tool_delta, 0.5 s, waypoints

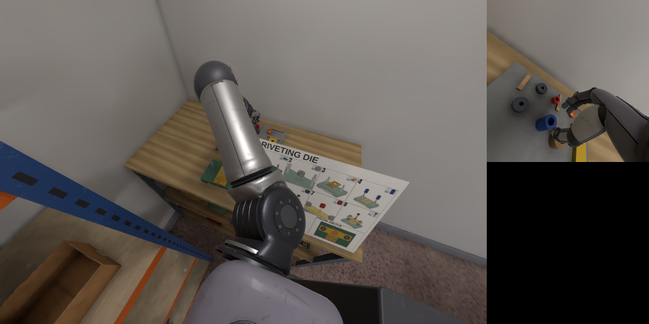R 37 563 616, 0 100 0, 70 0 71, 36, tips 12 15 104, 20 64 106, 5 64 105, -8 34 55. Base. Head -67 55. Camera 648, 0 82 57, 100 0 0

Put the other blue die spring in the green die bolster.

R501499538500500500501t500500500i500500500m500500500r500500500 B500500500
